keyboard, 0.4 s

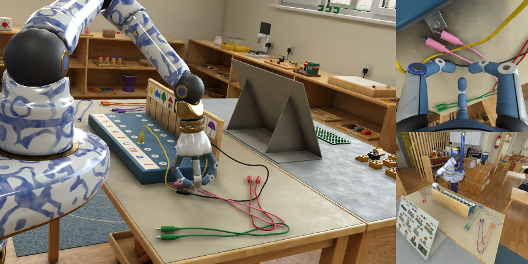R 55 477 1049, 20 98 -6, 89 -20 -42, 27, tips 0 -22 133, 19 11 132, -18 11 132. Base. Camera 1244, 4 30 95, 99 -12 0

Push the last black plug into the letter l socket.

> a9 r11 s11 i13 e4 j23 x1 thumb 0 1 -1
